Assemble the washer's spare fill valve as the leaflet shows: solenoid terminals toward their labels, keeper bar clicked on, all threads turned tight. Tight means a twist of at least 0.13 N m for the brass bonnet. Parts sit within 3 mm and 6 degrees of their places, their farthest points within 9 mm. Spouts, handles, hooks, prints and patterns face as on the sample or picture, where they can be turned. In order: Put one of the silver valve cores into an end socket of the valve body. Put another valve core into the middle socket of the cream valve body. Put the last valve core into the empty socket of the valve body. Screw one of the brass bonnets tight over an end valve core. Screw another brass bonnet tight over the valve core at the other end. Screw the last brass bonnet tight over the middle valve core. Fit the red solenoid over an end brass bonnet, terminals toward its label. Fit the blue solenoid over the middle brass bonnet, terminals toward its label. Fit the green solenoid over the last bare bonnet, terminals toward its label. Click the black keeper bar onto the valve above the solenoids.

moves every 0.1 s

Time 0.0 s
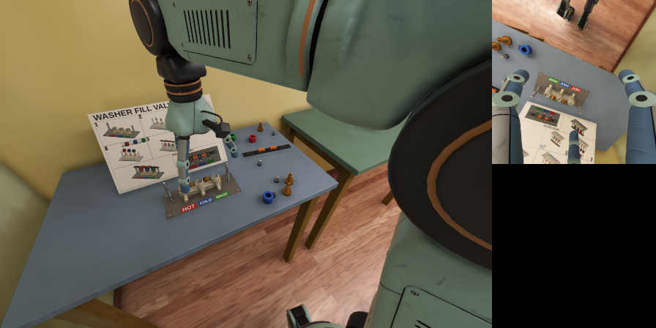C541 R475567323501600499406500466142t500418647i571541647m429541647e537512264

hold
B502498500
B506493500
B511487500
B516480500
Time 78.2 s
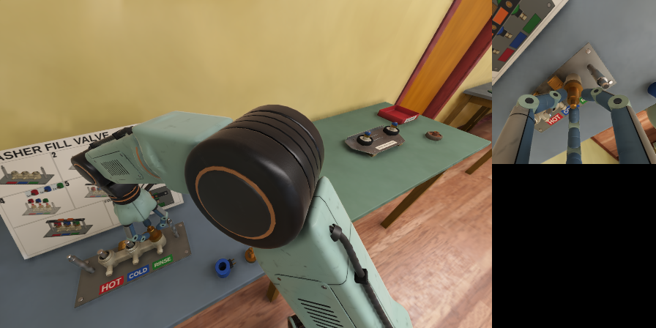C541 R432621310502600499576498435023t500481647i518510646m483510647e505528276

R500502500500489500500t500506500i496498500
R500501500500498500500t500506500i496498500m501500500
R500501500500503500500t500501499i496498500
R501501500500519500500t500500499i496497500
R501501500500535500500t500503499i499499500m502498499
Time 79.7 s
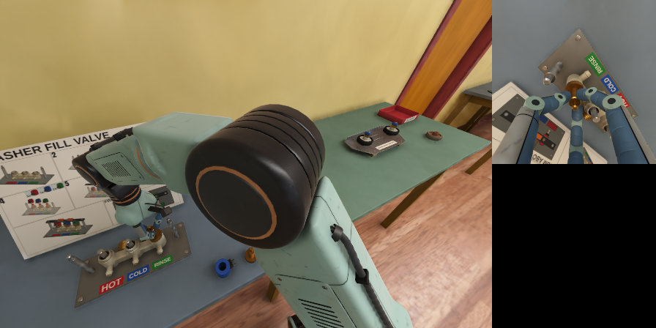C541 R432621310501600499431500427014t500486647i515504646m489513646e505528276

Rm509482491
Ri481500491m509481491
hold
Ri481501491m509481491
hold
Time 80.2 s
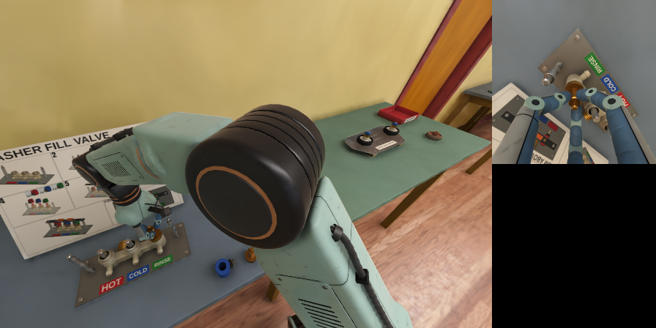C541 R432621310501600499431500428014t500486647i514505646m488512646e505528276

R499498501
Rt501512494i481502492m509480491
hold
hold
Rt500506497i491499496m506493496
R500498501t500501500i500499500m501501500
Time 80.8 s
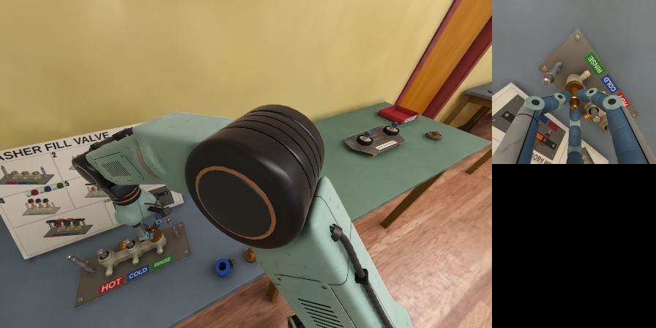C541 R432621310501600499431500428014t500486647i514505646m486510647e505528276

Rt500498500i502501500m499502500
R500498500t500496500i503502500m497502500
R500498500t500492499i504504499m494502499
R500498500500497500500i504505500m494501500
R500499500500482500500t500496500i501504500m497499500
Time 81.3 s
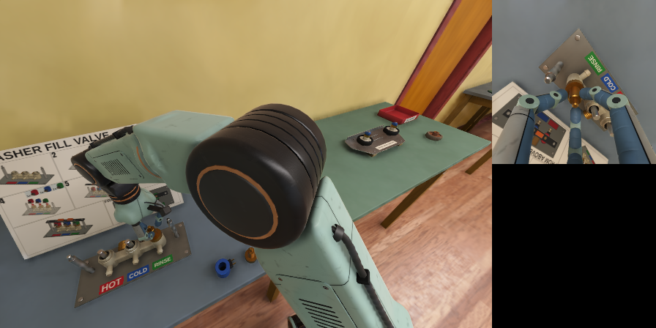C541 R432620311501600499432500427027t500479646i519508646m482513646e505528276

R500500500499467500500m499498500
R500500500499460500500
R500501500500461500500t500494500i505504500m495502500
R500504499500475500500t500492500i507504500m494503500
R500508499m494503500
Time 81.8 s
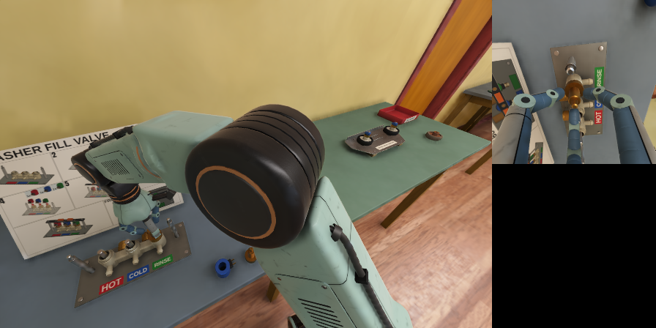C541 R432621310501600499486499401037t500473647i523513646m477513646e505528276

R500512500t500497500i503502500
R500515500
R500515500
R500513500t500506500i496498500m504498500
R501509500
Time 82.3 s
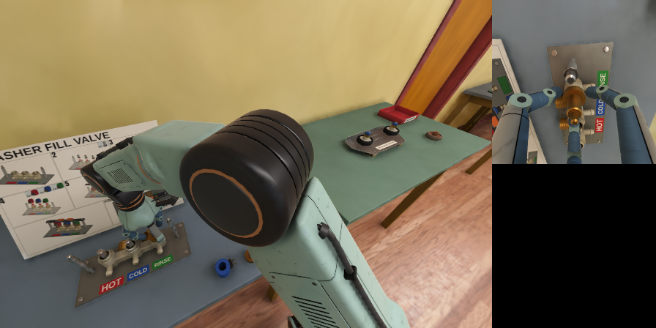C541 R432628310501600498487499401042t500471647i525515646m475515646e503530277

R501506500t500506500i496498500m504498500
Rt500506500i496498500m499500500
R500501500t500501500i496498500
Rt500502500i499499500m502499500
Rt500511495i488493494m515492494
Rt500519491i480488488m524486488
R500500500500501500500t500520490i478487487m524486487
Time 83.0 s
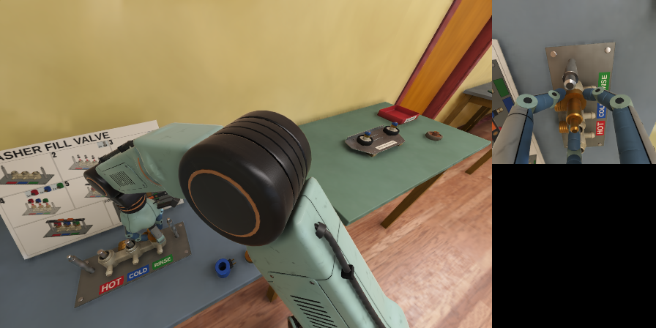C541 R432630310501600498487499401031t500477647i520512646m478513646e503530277

R500500500500508500500t500520490i478486487m524486487
R500500500500516500500t500522489i476485485m527485484
R500499500500520500500i474485485m527484484
R500499500500521500500t500523488i471486483m527481483
R500499499500521500500t500525486i468486480m527479481
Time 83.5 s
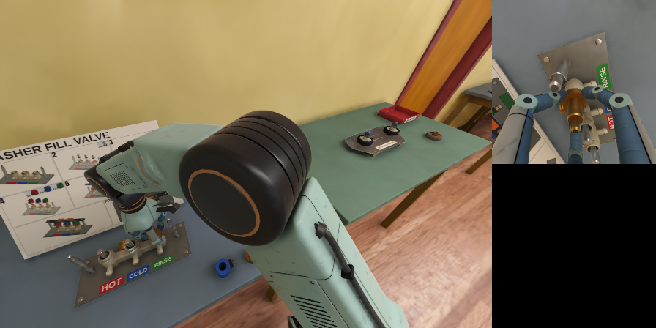C541 R432630311501600498460499408030t500478646i522509646m481515646e503530277

R501499499500521500500i467487480m526478481
R501499500500521499500i467488480m525477482
R501499499500520499500t500525487i466490480m523475482
R500499499500513500500i465492480m522472482
Ri467495482m522470481
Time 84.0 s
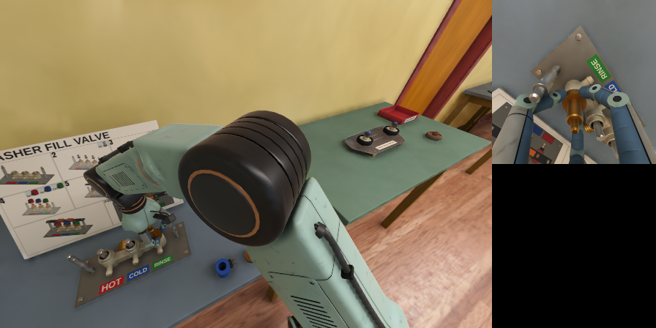C541 R432630310501600499432500427029t500479646i521505645m482519646e502530277

hold
Ri467497482m521468480
Rt500519491i474494486m520475485
Rt500507498i491499497m507492497
R499498501t500499500i501501500m499500500
R499497501t500497500i502502500m497501500
R499496501t500500499i499501500m499499500
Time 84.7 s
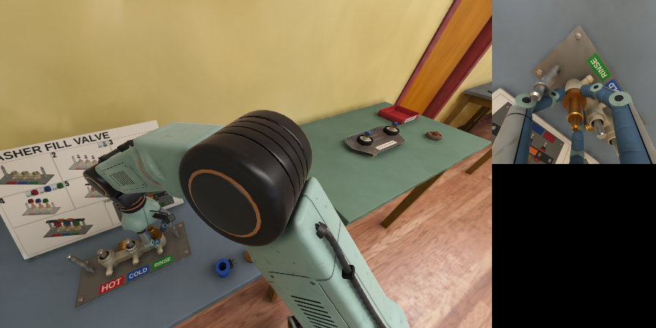C541 R432629310501600498432500427035t500476646i524506646m481520646e503530277

R499491500t500499500i500501500m499500500
R500484500t500498500i500501500m498501500
R500476500t500497500i501502499m499500500
R500472500t500497500i501504500m498497500
R500473500i501505501m497495501
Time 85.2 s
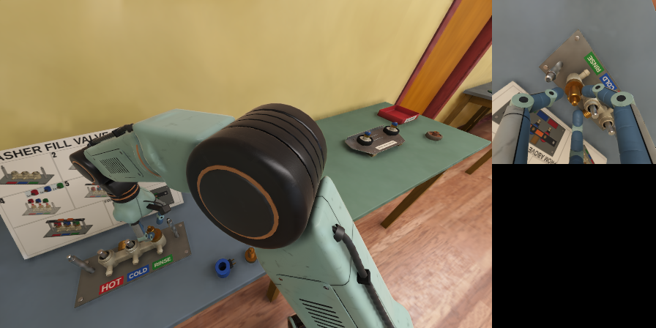C541 R432618310501600499432500427038t500473646i524509645m479519646e505528276

R500478500i500505501
R500488500t500499500i500504501m498497500
Rm499498500
hold
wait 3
R500501500
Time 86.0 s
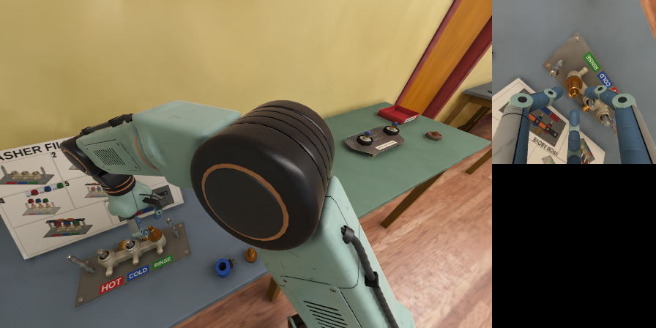C541 R432613311501600498432500427040t500472646i524514647m476514647e506527275

hold
hold
hold
R504495501500499500500t500502500i497498499m503498499
R510491501500497500500t500509497i488493495m512493495
R524492501501496500500t500504499i495497498m505497498
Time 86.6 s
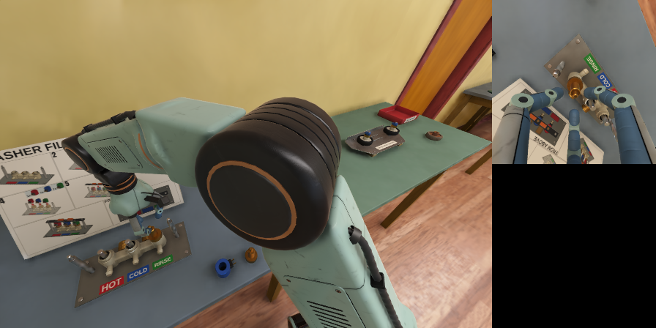C541 R434611311501600498433500426033t500474646i521512645m479512645e508526274

R539496502500495500500t500510497i488493495m512492495
R549499502500494500500t500496502i506504503m494503503
R554501503500495500500
R555502503500495500500
R555502503500494499500
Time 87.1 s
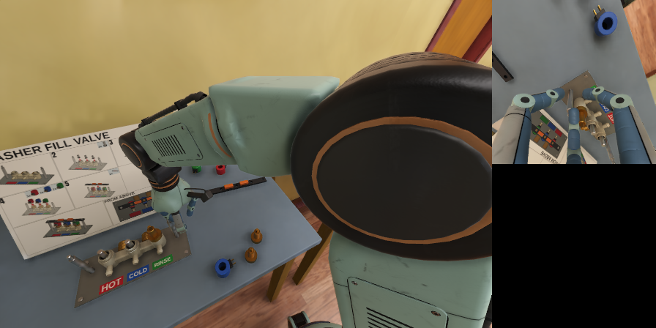C541 R460611312500600499441499420034t500474646i521512646m479512646e527516269

R556502503500494499500
R555502503500495499500
R556502503500495499500
R556502503500494499500
R554504503500494499500
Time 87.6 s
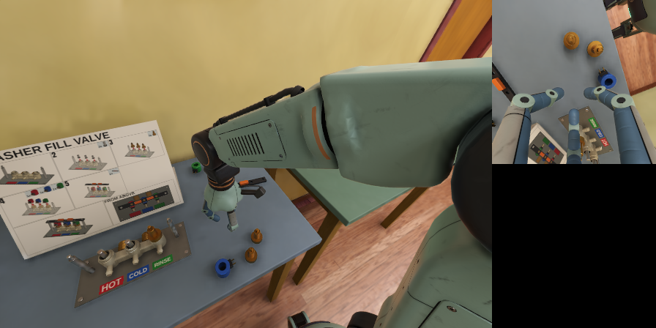C541 R491612314500600499450499414036t500474647i523513647m477513647e544510259

R551507502500494499500
R541512502500495499500
R530516502500495498500
R517516502501495498500
R506512501501496499500
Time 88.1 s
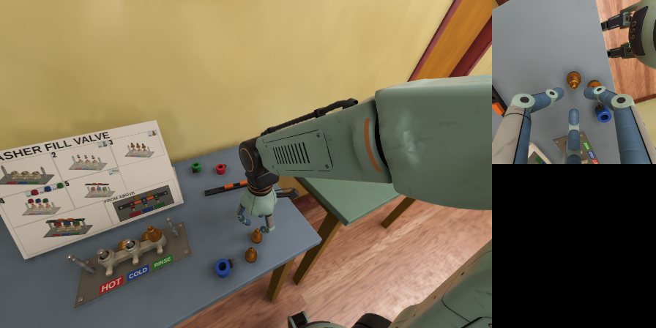C541 R510619315501600499459499409036t500474647i523513647m477513647e548509253

R501506500
hold
hold
R500507500
R500514500
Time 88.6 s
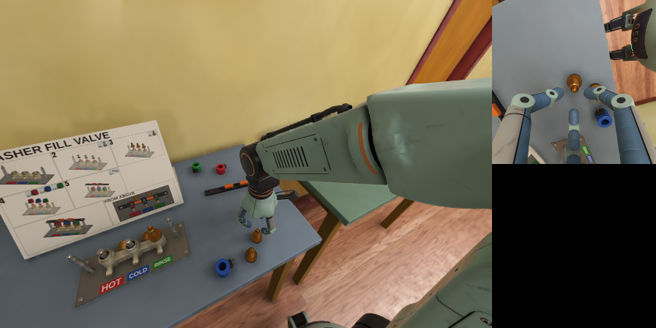C541 R511622315501600499460500408036t500474647i523513647m477513647e547509255

R499519499
R499522499t500505500i496498500m505497500
R500521499
R500516500500500501500t500505500i496497500
R500511500t500505500i496497500m505497500
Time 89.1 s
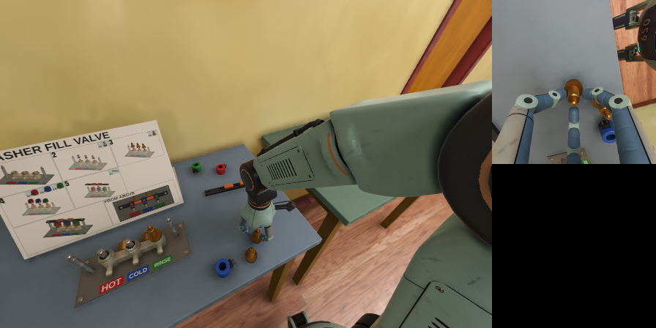C541 R511632315501600499460499408027t500478647i519511647m482510647e544511261

R501507500t500505500i496497500m505497500
Rt500505500i495498500m505497500
Rt500505500i495498500m505497500
Rt500501500i498499500m501499500
Rt500504498i494496497m507496497
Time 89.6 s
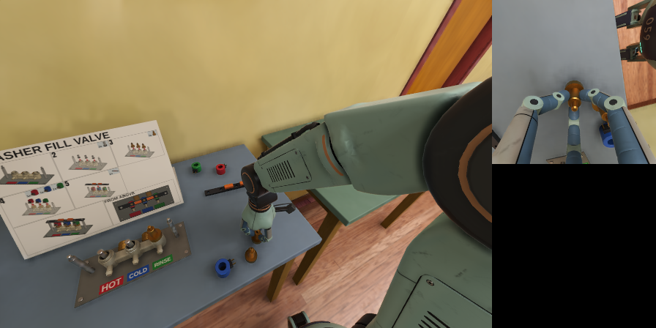C541 R511634315501600499460499408017t500483647i515509647m486508648e543511262

Rt500509495i489493493m512493492
Rt500512494i485491491m516491490
R499499500
R498494500i485493492
R495487499500499500500
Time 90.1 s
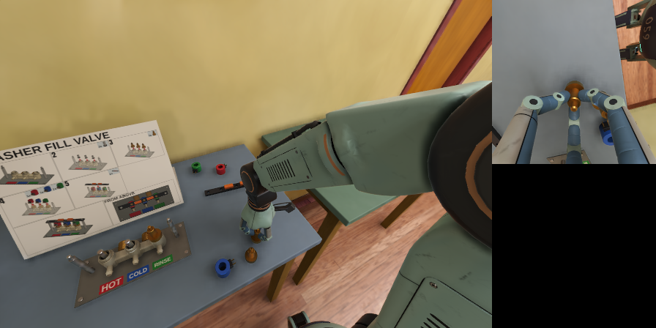C541 R510632315501600499460499408014t500485646i514507646m488507646e543511261

R483480497500496500500
R470476495500491500500
R459479493500487500500
R452483492499485500500
R449487492499483500500
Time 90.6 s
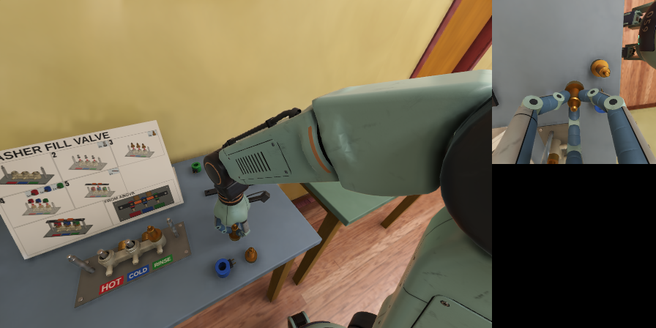C541 R491621311502600499480499402014t500485646i514508646m488507646e542511260

R449488491499483501500
R449488491500483501500
R450488491500483501500
R449488491499483501500
R449488492499484501500
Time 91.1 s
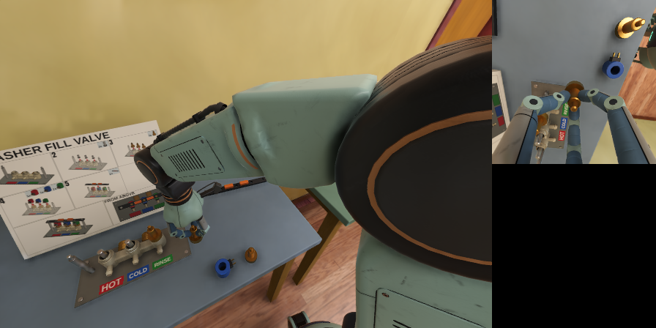C541 R463615306502600499513499401014t500485646i514508646m488507646e530514266

R449488492500484501500t500511494m513491492
R449488491500483501500
R450489491499483501500
R450489491499483501500
R449488491500483501500
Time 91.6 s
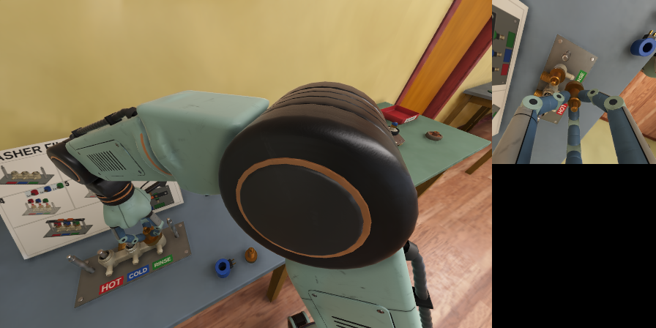C541 R435608301502600499544498410014t500485646i514508646m487507646e513521270

R449488491500483501500
R449490491500483501500
R451493492500484501500
R455498493500484501500
R460505493500483501500
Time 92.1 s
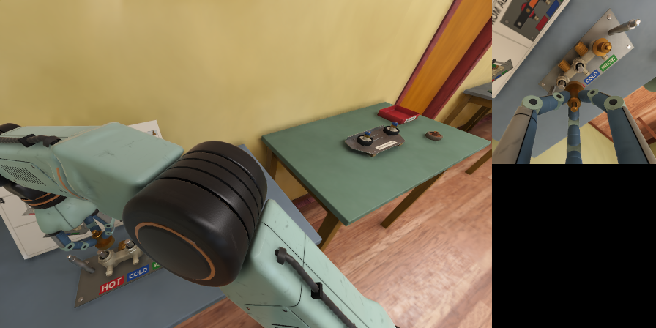C541 R409605297501600499570498428014t500485646i514508646m487507646e492536271

R471512495500483501500
R482516497500484501500
R492513499500486501500
R498509500500489501500
R500504500
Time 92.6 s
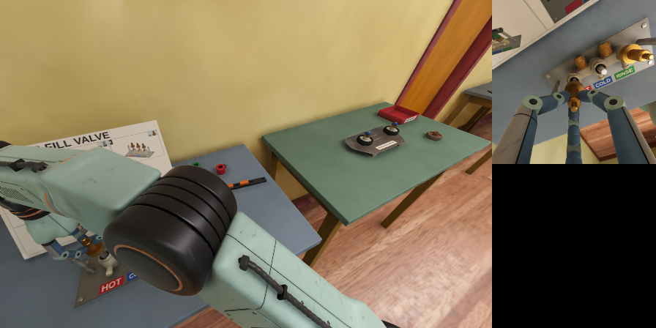C541 R402611295501600499586499448014t500485646i514508646m487507646e484544271

R500501500
R500500500500500500500
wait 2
R501502500
R500505500
R500509501
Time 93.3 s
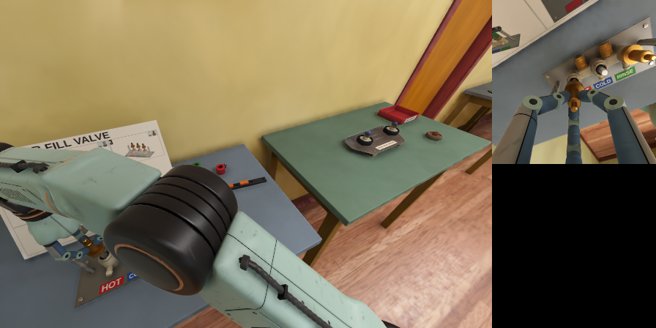C541 R402613295501600499586499449014t500485646i514508646m487507646e484544271

R500513501
R500514500
R500514499
R500512500
R500510500
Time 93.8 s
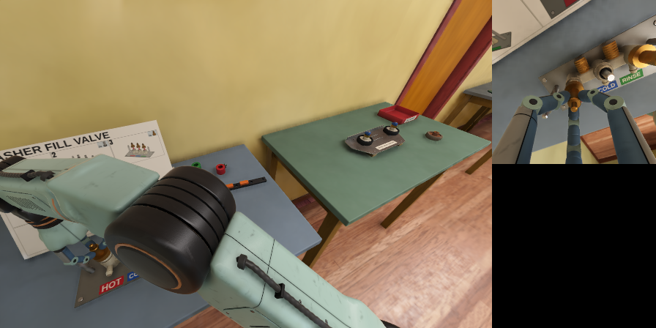C541 R402620295501600499586499449014t500485646i514508646m487507646e484545271

R500507500
R500504500
hold
hold
R501502500500523500500
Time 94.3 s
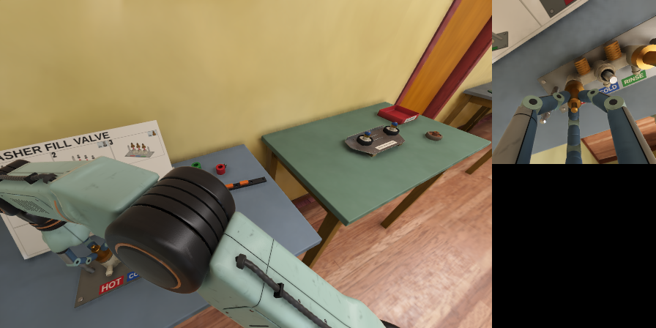C541 R402621295501600499583499445014t500485646i514508646m487507646e483545272

R501502500500546500500
R501502500500554499500
R501502500500555499500
R500502500500555499500
R501501500500555500500
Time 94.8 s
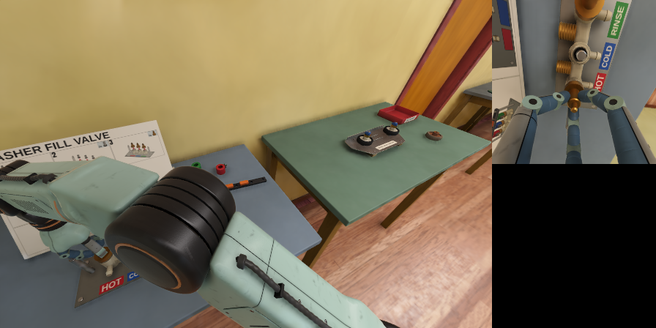C541 R402622295501600500498500400014t500485646i514508646m487507646e483545271

R501501500500556500500
R501502500500556499500
R500502500499556499500
R500501500499555500500t500510495i487491492m515492492
R501501500500555500500
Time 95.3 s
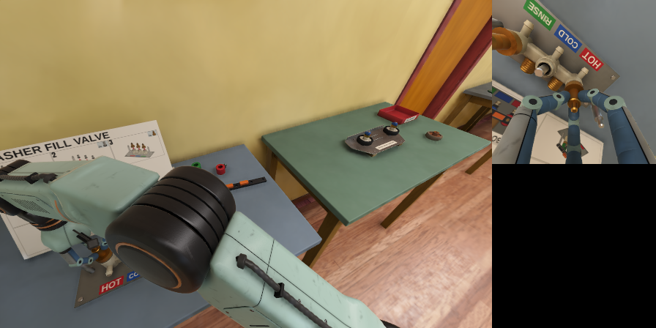C541 R402622295500600499413500451014t500485646i514507646m487507646e483545272

R501501500500555499500
R500501499500556499500
R500501499500555500500
R500501499500555500500i485493492m513491492
R500501499500555500500
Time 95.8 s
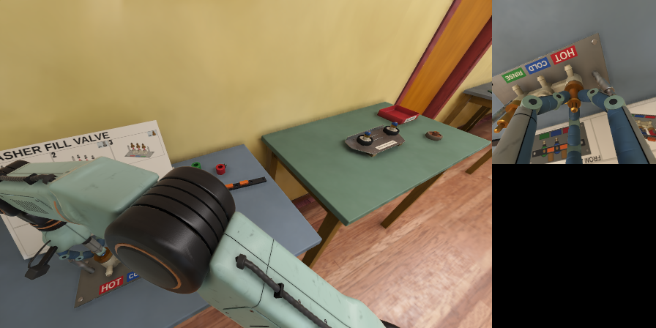C541 R402622295501600500414501551014t500485646i514507646m488507646e483545271

R500501499500555500500
R500501500500554500500
R500501500500555500500
R500501500500555500500
R500501500500554500500
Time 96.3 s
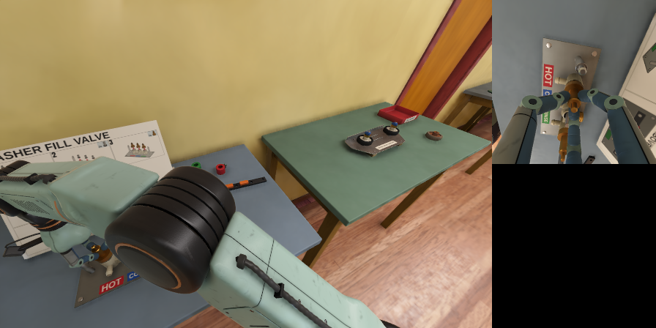C541 R402622295501600500499501600014t500485646i514507646m488507646e483545271

R500501500500555500500
R500501500500555500500
R499500500500554500500
R499500500500554500500
R500501500500554500500
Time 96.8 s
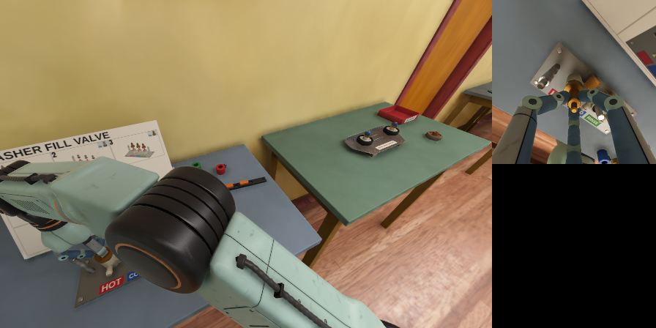C541 R402622295501600499585500552014t500485646i514507646m488507646e483545272

R500500501500555500500
R500500501500551500500
R500500500500532500500
hold
hold
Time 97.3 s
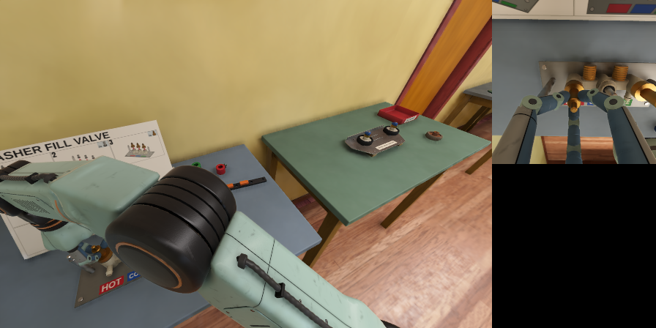C541 R402622295500600499600499495014t500485646i514507646m487507646e484545272

Ri485493492m513490492
R500501501t500508497i489495495m510493495
R500500501t500503499i496498498m503498498
R500499501t500499500i501500500m499501500
R500496500t500497500i503501500m498502500
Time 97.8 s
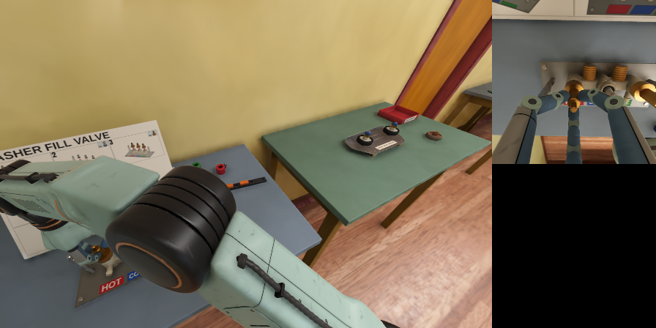C541 R402621295501600499600499496018t500483646i515508646m485508647e484545272

R500493500500497500500t500496500i503502500m497502500
R500494500500478500500
R500498500500456500500t500499500
R500501500500446500500t500499500i501501500m498501500
R500501500500445500500i501501500m498501500
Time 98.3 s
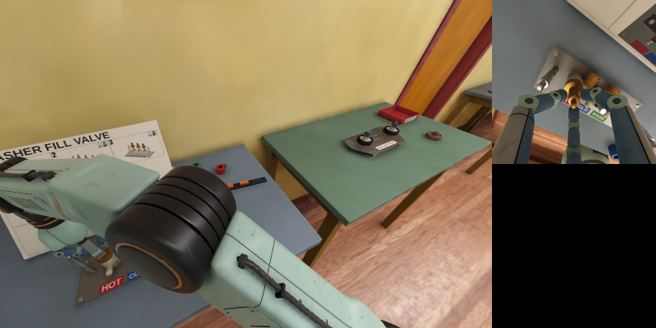C541 R402620295501600499582500557024t500480646i518510646m483510646e484545271

R500500500500446500500t500499500
R500500500500445500500t500499500m499501500
R500500500500445501500
R500500500500445501500
R500500500500445500500
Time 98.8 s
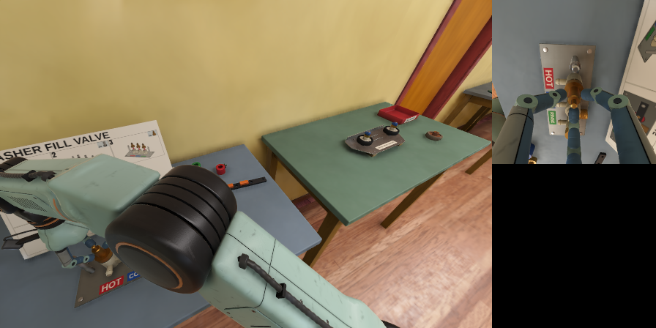C541 R402620295500600499492501600026t500479646i518510646m481511647e484544271

R500500500500446500500
R500500500500445500500i501501500
R500500500500445500500
R500500500500445500500
R500500500500445500500
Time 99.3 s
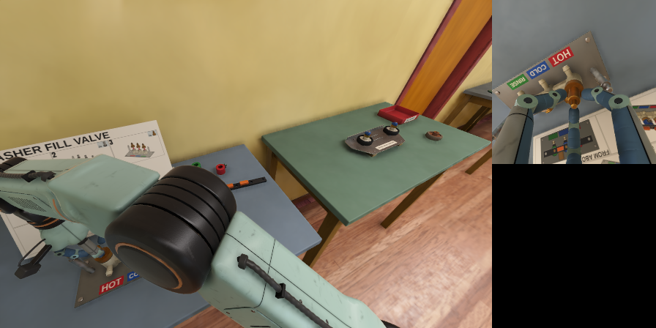C541 R402620295501600499410501544027t500479646i519511646m481511647e484544271

R500500500500445500500
R500500500500446500500
R500500500500446500500
R500500500500445500500
R500500500500445500500
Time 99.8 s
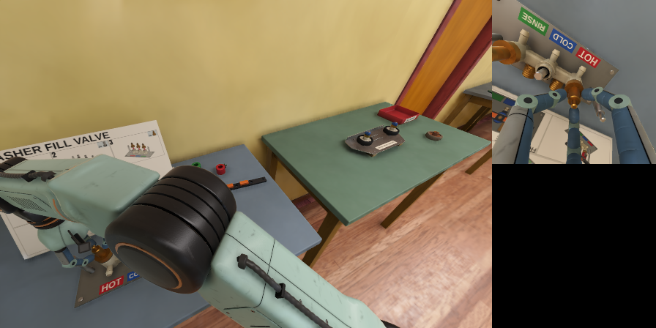C541 R402620295501600499417500445027t500479646i519511646m481511647e484544271

R500500500500445500500
R500500500500445500500
R500500500500445500500
R500500500500445500500
R500500500500445501500
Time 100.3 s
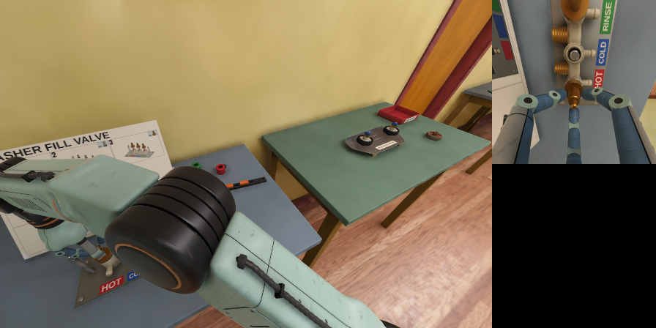C541 R402620295501600499505499400027t500479646i519511646m481511647e484545271

R500500500500445501500
R500500500500444500500
R500500500500445500500
R500500500500449500500t500504500i496498500m504498500
R500501500500468500500
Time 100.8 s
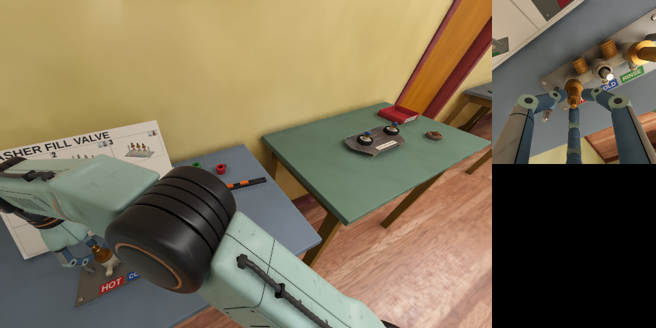C541 R402620295501600499586499448024t500480646i518510646m483510647e484545271

Rt500504500m504497500
R500501500t500504500i496498500m504497500
R500500500500504500500t500504500i496498500m504497500
R500500500500523500500t500499500m501500500
R500501500500544500500t500502499i498499499m503498498
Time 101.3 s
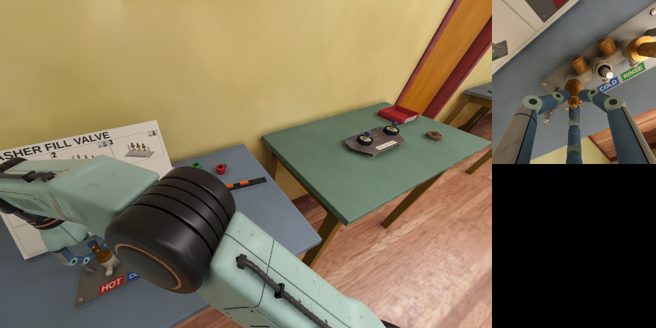C541 R402620295501600499574499433018t500482647i515508647m486509647e483545271

R500501500500553500500t500507497i492496496m509494495
R500500500500555500500t500512495i487493493m514490492
R500500500500555500500t500513494i485492492m515489491
R500500500500555500500
R500500500500554499500i486493492
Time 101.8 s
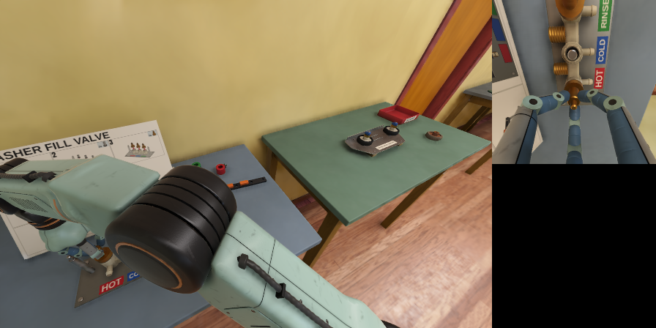C541 R402620295500600499479499402014t500484646i513507646m488509646e484544271

R500500500500555499500m513489491
R500500500500555500500
R501500500500555500500
R501500500500555500500
R500500500500555500500
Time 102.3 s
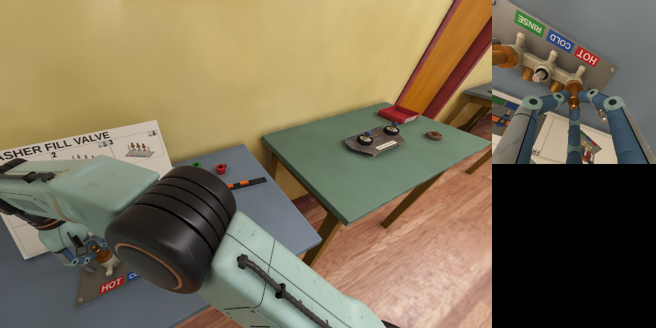C541 R402620295501600500405501468014t500484646i513507646m487508646e484544271

R500499500500555500500
R500499500500555500500
R501500500500555500500
R501500500499555500500m513488492
R500500500499555500500
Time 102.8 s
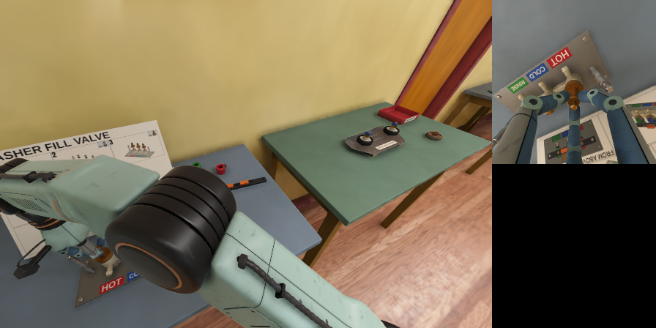C541 R402621295501600499425501566014t500484646i513508646m487508646e484544271

R500499500500555500500
R501499500500555500500
R501500500500555500500
R500500500500555499500
R500500500500554499500
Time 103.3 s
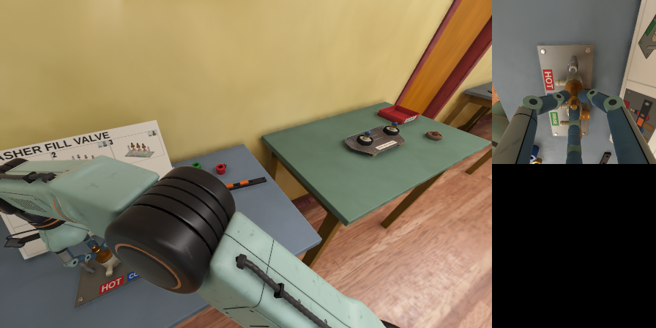C541 R402621295501600499518501598014t500484646i513507646m487508646e483545271

R500500500500556500500
R500499500500556500500
R500499500500555500500
R500500500501555500500
R500500500501555500500i486493492m512487491
